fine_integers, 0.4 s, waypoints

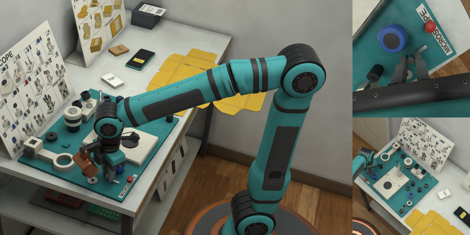R 546 117 30, 0 0 -100, -77 64 0, 18. Camera 249 1182 1158, 8 -78 -62, -98 -18 10
54574,11739,3037,13326,-28421,-51,1783

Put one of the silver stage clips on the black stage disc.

54652,11630,3190,13313,-28425,-60,13
